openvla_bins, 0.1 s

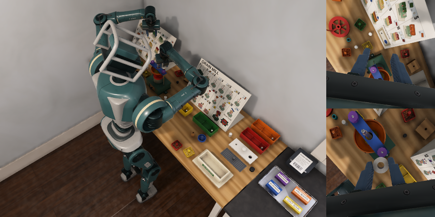R 4 -279 1589, -6 31 95, 98 -16 11, 30. L -76 -499 1652, 0 33 94, 100 -1 0, 43. Base. Camera 1371, 0 -61 -79

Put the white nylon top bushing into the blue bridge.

122 121 134 128 122 120 1 128 128 128 128 128 128 100 128 128 128
